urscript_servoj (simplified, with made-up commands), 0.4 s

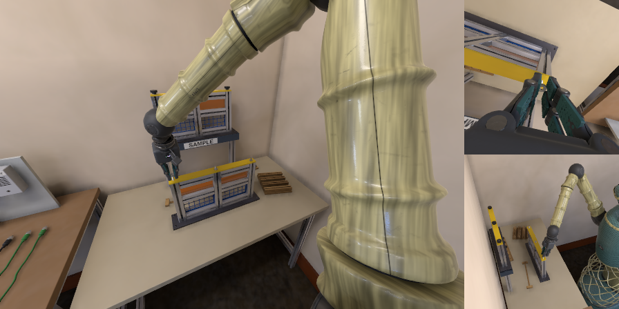R joints 156 14 27 116 135 41 55, 680 -97 308, 26 -2 -97, 7 100 0, 13. Torso joints 555. Base. Head -31 30. Camera 128 -47 679, 74 -44 -50, -51 -86 0
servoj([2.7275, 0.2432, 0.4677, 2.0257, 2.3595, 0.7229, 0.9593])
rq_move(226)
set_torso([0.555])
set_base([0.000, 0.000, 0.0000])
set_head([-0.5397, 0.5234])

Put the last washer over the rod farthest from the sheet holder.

servoj([2.6994, 0.2350, 0.4631, 2.0036, 2.3497, 0.7128, 0.9587])
rq_move(240)
set_base([0.000, 0.000, 0.0003])
